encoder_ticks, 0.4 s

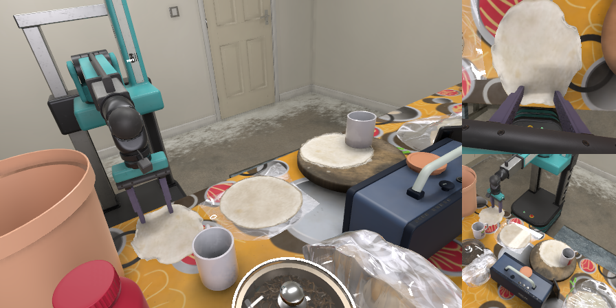R joints -1 86 137 0 -87 6, 704 10 763, 0 0 -100, -8 -100 0, 65. Torso joints 552. Camera 1330 -21 1246, -79 35 -50, 47 87 -12
2037,3032,137,2045,1061,2112,65,552

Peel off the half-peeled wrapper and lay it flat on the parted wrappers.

2040,3018,140,2052,1074,2110,65,551
